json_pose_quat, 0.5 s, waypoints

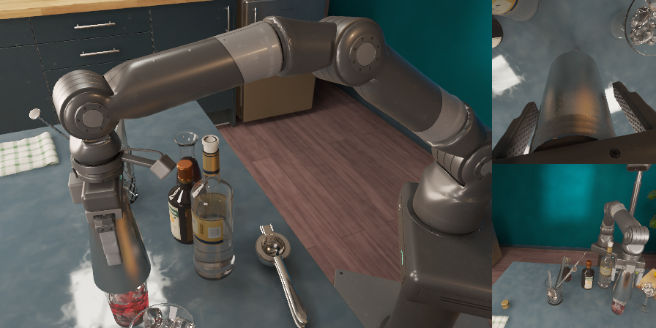R 644 439 213, 0 0 -100, -47 88 0, 97. Camera 335 847 689, 19 -79 -58, -97 -26 2
{"arm": {"position": [0.644, 0.439, 0.213], "rotation": [0.001, 0.243, -0.970, -0.001], "gripper": 0.097}}

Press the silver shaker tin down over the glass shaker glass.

{"arm": {"position": [0.644, 0.439, 0.265], "rotation": [0.004, 0.243, -0.970, 0.000], "gripper": 0.110}}
